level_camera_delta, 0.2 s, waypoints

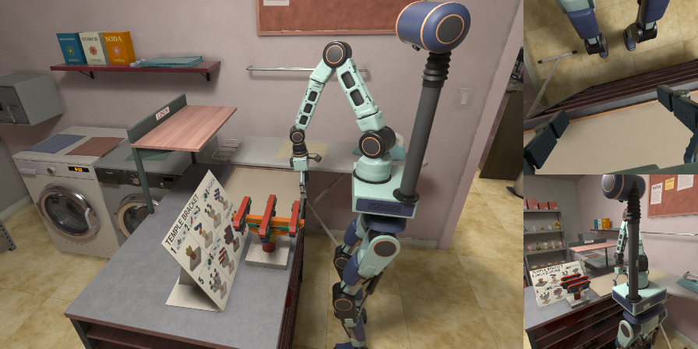R 182 795 1230, 16 99 -4, -21 0 -98, 138. Base. Camera 844, -2 50 87, 100 3 0

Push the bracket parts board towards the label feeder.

R500502499500500500500 B500500500
